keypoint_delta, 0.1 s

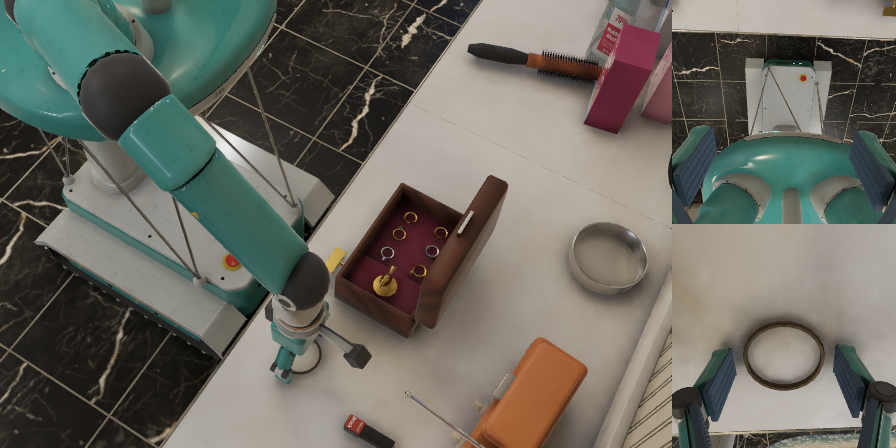R -21 1078 417, -1 100 0, -53 0 -85, 74. L 71 690 809, 0 100 0, -52 0 -86, 96. Camera 1091, 2 86 51, 100 -3 0

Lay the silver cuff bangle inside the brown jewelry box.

R500500500490500484510500517
